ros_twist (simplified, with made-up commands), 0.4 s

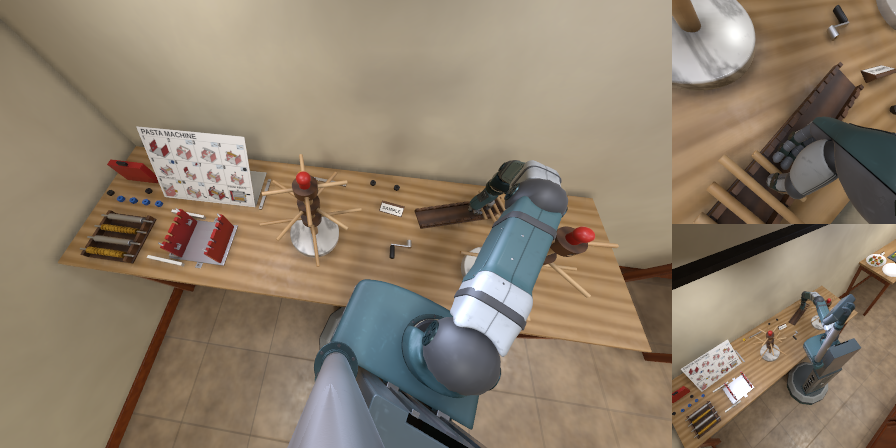R 691 -141 888, 35 -49 -80, -47 65 -60, 16, tips 15 31 125, 23 62 125, 7 62 125. Base. Camera -5 200 1737, 38 19 -90, 45 -89 0

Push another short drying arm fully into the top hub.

twist: {linear: {x: 0.009, y: -0.010, z: -0.037}, angular: {x: 0.00, y: 0.00, z: 0.00}}
gripper: {position: 0.016}
thumb: {thumb_x: 0.000, thumb_y: 0.000, thumb_z: 0.000}
index: {index_x: 0.000, index_y: 0.000, index_z: 0.000}
middle: {middle_x: 0.000, middle_y: 0.000, middle_z: 0.000}
cmd_vel: {linear: {x: 0.000, y: 0.000}, angular: {z: 0.000}}
